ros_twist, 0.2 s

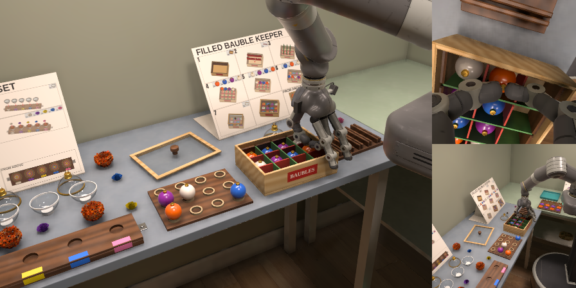R 454 7 858, 2 0 -100, -100 0 -2, 2, tips 0 -15 158, 30 105 170, 0 11 160, -30 106 170. Base. Camera -213 811 1455, 70 -51 -49, -62 -78 -7

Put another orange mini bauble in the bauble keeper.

twist: {linear: {x: 0.000, y: 0.000, z: 0.000}, angular: {x: 0.00, y: 0.00, z: 0.00}}
gripper: {position: 0.006}
thumb: {thumb_x: 0.000, thumb_y: -0.015, thumb_z: 0.002}
index: {index_x: 0.000, index_y: 0.000, index_z: 0.000}
middle: {middle_x: 0.000, middle_y: 0.021, middle_z: -0.001}
ring: {ring_x: 0.000, ring_y: 0.000, ring_z: 0.000}
cmd_vel: {linear: {x: 0.000, y: 0.000}, angular: {z: 0.00}}
